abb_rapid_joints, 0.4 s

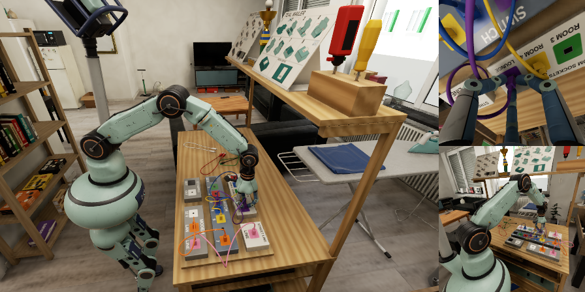R joints 16 50 78 0 47 -45, 575 -176 894, 0 -3 -100, 87 49 -1, 19, tips 0 -18 146, 14 8 146, -15 9 146. Torso joints 315. Base. Camera 351 -819 1580, 14 85 -50, 99 -16 0
MoveAbsJ [16.1,50.0,78.0,-0.2,47.1,-45.4], vmax, fine, tool0;
g_MoveTo 18.7;
Set_thumb [0.0,-18.3,146.1];
Set_index [14.2,8.3,145.6];
Set_middle [-14.9,8.8,145.9];
Set_torso [315.5];
Set_base [0.0,0.0,0.0];

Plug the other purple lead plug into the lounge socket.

MoveAbsJ [17.1,49.6,76.1,1.9,50.5,-48.4], vmax, fine, tool0;
g_MoveTo 23.6;
Set_thumb [0.0,-19.5,146.6];
Set_index [16.9,10.2,146.9];
Set_middle [-17.9,9.8,146.9];
Set_base [0.1,0.1,0.0];
